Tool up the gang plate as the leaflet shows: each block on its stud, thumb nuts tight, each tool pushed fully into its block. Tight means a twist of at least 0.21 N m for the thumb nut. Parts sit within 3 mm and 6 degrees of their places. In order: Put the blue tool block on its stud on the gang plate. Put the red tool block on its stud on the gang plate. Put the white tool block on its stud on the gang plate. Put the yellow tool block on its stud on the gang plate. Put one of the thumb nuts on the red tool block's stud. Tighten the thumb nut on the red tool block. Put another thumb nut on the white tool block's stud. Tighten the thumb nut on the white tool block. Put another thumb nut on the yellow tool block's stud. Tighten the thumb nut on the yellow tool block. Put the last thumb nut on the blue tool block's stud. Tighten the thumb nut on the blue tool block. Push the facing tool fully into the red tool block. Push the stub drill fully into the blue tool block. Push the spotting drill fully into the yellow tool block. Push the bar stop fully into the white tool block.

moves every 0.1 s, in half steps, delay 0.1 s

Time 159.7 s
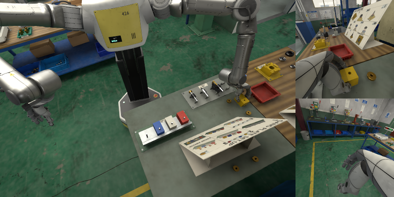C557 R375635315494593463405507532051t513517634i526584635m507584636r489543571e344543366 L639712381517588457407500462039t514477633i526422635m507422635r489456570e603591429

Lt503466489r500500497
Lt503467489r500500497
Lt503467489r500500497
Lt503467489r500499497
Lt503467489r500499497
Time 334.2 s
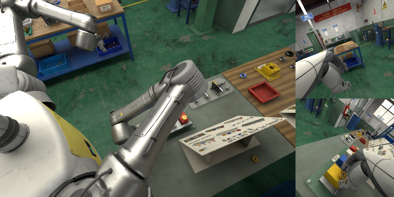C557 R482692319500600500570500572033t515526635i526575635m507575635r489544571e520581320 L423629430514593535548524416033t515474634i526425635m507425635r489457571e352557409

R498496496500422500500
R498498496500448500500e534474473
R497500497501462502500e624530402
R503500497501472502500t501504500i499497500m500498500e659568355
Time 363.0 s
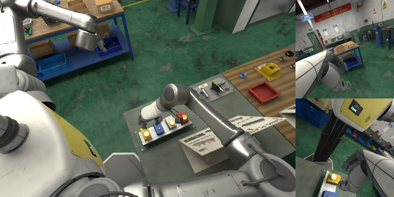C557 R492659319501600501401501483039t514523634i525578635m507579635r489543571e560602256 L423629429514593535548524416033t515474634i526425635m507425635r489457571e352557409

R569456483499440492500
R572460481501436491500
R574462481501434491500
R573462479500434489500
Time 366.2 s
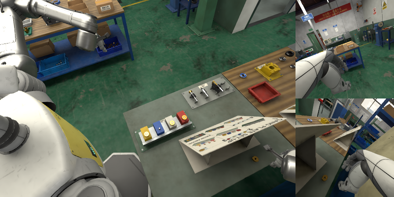C557 R626681280501600500590500544040t514523634i525578635m507579635r489543571e558580215 L424629429514593535548524416033t515474634i526425635m507425635r489457571e352557409

R506586521502492499500
R501570523
R499548518
R496530512
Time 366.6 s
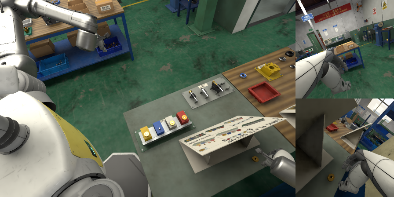C557 R629699284499600500587501550040t514523634i525578635m507579635r489543571e560596221 L424629429514593535548524416033t515474634i526425635m507425635r489457571e352557409

hold
hold
R497498499
hold
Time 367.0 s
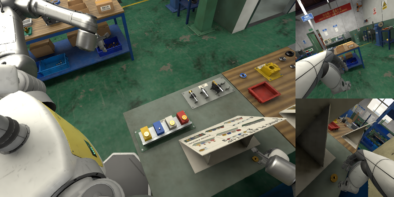C557 R628704286500600501587500550040t514523634i525578635m507579635r489543571e560600223 L424629429514593535548524416033t515474634i526425635m507425635r489457571e352557409

hold
hold
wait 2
R494496502
hold
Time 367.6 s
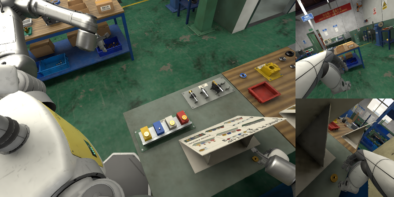C557 R628704286500600501587500550040t514523634i525578635m507579635r489543571e560599224 L424629429514593535548524416033t515474634i526425635m507425635r489457571e352557409

R496496500
hold
hold
R494506502e501504513
R491518506
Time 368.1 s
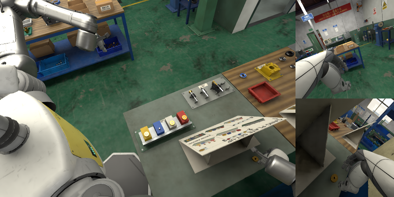C557 R628704286500600501587500550040t514523634i525578635m507579635r489543571e560599224 L424629429514593535548524416033t515474634i526425635m507425635r489457571e352557409

R490534508
R490548508t500502500i500499500m500498500
R491546506t500503500m500499500
R494536502499500498500t501508499i500496499m500496499r500500498
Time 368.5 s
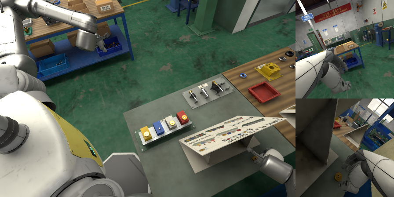C557 R627711288500600500587500550039t514523634i525578635m507579635r489543571e560604227 L424629429514593535548524416033t515474634i526425635m507425635r489457571e352557409

R496522502t500501500i500499500m500499500r499500500
R496512500r500500501
R496502500500500500500r500500501
Rt500498500
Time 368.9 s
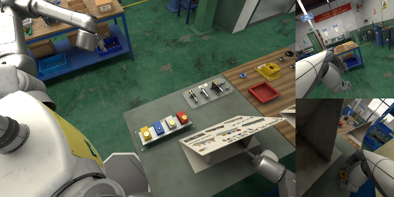C557 R627717288500600500587500550034t515527634i525576635m507576635r489543571e560609229 L424629429514593535548524416033t515474634i526425635m507425635r489457571e352557409

hold
Rt500501500i500499500m500499500
Rt501504500i500495500m500495500
hold
Rt501504500i500495500m500495500
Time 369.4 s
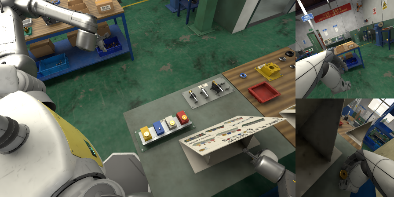C557 R626717288500600500587500550033t515526634i525575635m507575635r489543571e560609229 L424629429514593535548524416033t515474634i526425635m507425635r489457571e352557409

Rt500503500i500495500m500495500
Rt500503500i500495500m500495500
Rt500499500i500499500m500499500
Rt500506499i500498499m500498499r500500499
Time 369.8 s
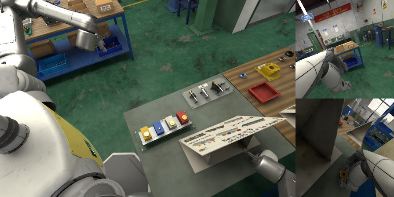C557 R627717288500600500587500550024t515529634i526569636m507570636r489543571e560609229 L424629429514593535548524416033t515474634i526425635m507425635r489457571e352557409

Rt501513496i499495498m499495497r500500497
Rt502518495i499493498m499493497r500500497
Rt501516496r500500497
R497494499t501515496i499491498m500492497r500500497
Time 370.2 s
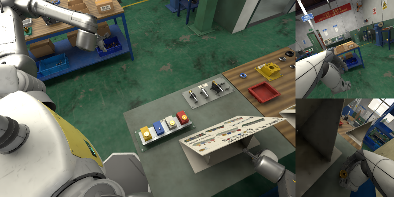C557 R626717288500600500587500550022t516532633i526570635m506569635r489543568e560609229 L424629429514593535548524416033t515474634i526425635m507425635r489457571e352557409

R497486499t501515496r500500497
R498474494t501515496r500500497
R499448487t501515496r500501497
R498424479t501515495r500501497
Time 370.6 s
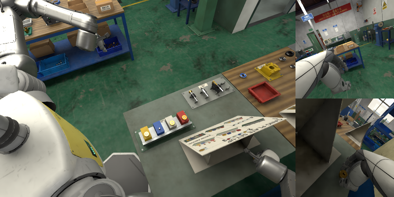C557 R627712287500600500587500550021t515531634i526569636m507569635r489544564e560604227 L424629429514593535548524416033t515474634i526425635m507425635r489457571e352557409

R498404475t501515495r500501497
R497396471t501515495r500501498
R492390475t501515496e492426458
R484390483t501515496r500502499e486422460
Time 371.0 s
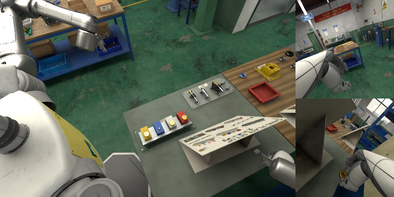C557 R627694282501600500587499550021t515531633i526569636m507569635r489545561e560592220 L424629429514593535548525416033t515474634i526425635m507425635r489457571e352557409

R479390491t501515496
R475390497t501516496m500493498
R473388498t501516496
R473388498t501516496
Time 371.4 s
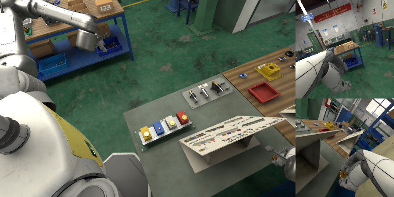C557 R623672280501600500587499550021t515531634i526569636m507569635r489547560e556576211 L424629429514593535548525416033t515474634i526425635m507425635r489457571e352558409

R471392499t501515496
R468396502t501515496i498491497
R457410517499498498500t501515496e481462480
R442428532501496497500t501515495e487468490
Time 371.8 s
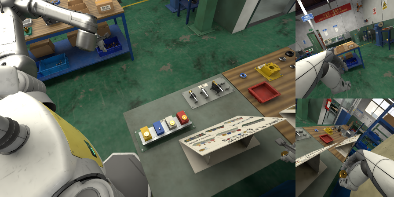C557 R616648281502600500586498550021t515531634i525569635m507569635r489547560e549565201 L424629429514593535548525416033t515474634i526425635m507425635r489457571e352558409

R426444547502494495500t501516495e490472497
R415458556503494492500t501516495
R412464560503494492500t500516495
R412466560504494494500t500516496
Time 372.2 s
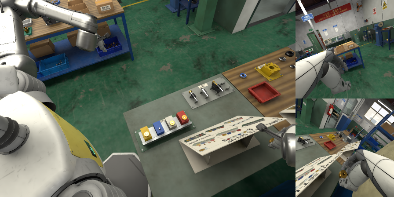C557 R602639291506600503584493553021t515531634i525569635m507569635r489547560e548561200 L424629429514593535548524416033t515474634i526425635m507425635r489457571e352557409

R409478559504492494500t500516496
R407492557504492494500t500516496
R406504556506492493500t500516495
R405512552508490493500t500516495
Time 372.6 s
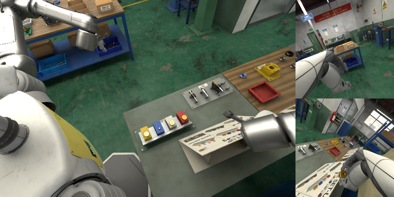C557 R582636305512599507581486558021t515531634i525569635m507569635r489547560e549558205 L424629429514593535548524416033t515474634i526425635m507425635r489457571e352557409

R404518550509490494500t500516495e519498553
R404520550507490495500t500516495e523498566
R405522552507492495500t500516495e525504578
R407526553507492495500t500516495e527512586
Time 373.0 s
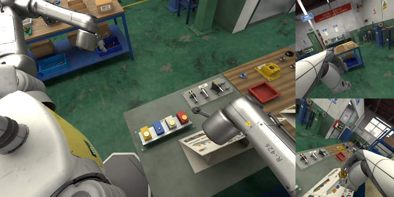C557 R564640315516598513576480562021t515531634i525569635m507569635r489547560e552558213 L424629429514593535548524416033t515474634i526425635m507425635r489457571e352557409

R412528553507490495500t500516495e523520594
R413534553507490497500t500516495e521528599
R416540554508490499500t500516495e518536603
R416542554506490500500t500515495
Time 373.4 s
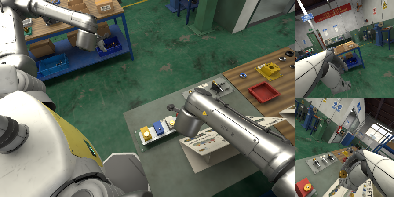C557 R546647328517597519571474565021t515531634i525569635m507569635r489547560e558562232 L424629429514593535548524416033t515474634i526425635m507425635r489457571e352557409

R422540551506490500500t500515495
R426536547506490500500t500515496
R446526533506492500500t500516496
R465516521t500516496
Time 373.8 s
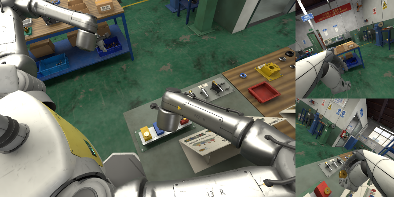C557 R530655339516596525566471569021t515531633i525569635m507569635r489547560e560571254 L424629430514593535548524416033t515474634i526425635m507425635r489457571e352557409

R483508507t500516496i499492498
Rt500516495
Rt500516495
Rt500516495
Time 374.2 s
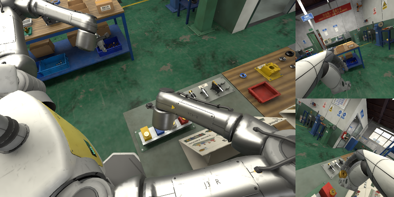C557 R527657341516595526566470569021t515531634i526569636m507569635r489547560e559575260 L423629429514593535548524416033t515474634i526425635m507425635r489457571e352557409

Rt500515496
Rt499515496i499491497
R501498497t499515496
R502498495t499515496
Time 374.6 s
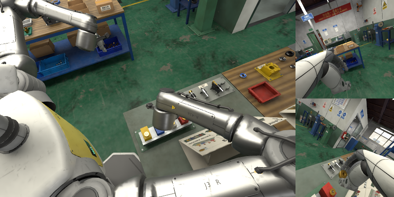C557 R527657341516595526566470569021t515531634i526569635m507569635r489547560e559575259 L423629430514593535548524416033t515474634i526425635m507425635r489457571e352557409

Rt500516495
Rt500516495
Rt500516495
Rt500516496
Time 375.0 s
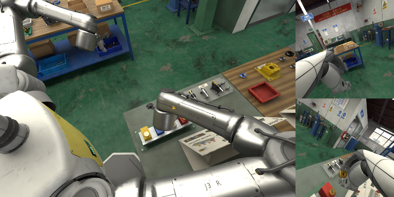C557 R527657341516595526566470569021t515531634i526569635m507569635r489547560e559574259 L423629429514593535548524416033t515474634i526425635m507425635r489457571e352557409

Rt499516496 B500501499
Rt499516496 B499506495
Rt500516495 B497512489
Rt500516495 B496519483
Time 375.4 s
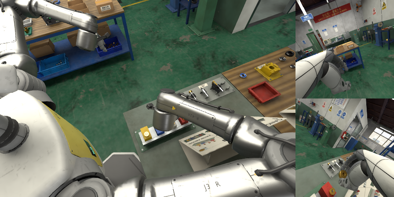C557 R527657340516595526567470568021t515531634i526569635m507569635r489547560e559574259 L424629430514593535547525415033t515474634i526425635m507425635r489457571e352557410

Rt500516495 B495525478
Rt500516496 B494531472
Rt499516496 B493536466
Rt499516496 B492542461
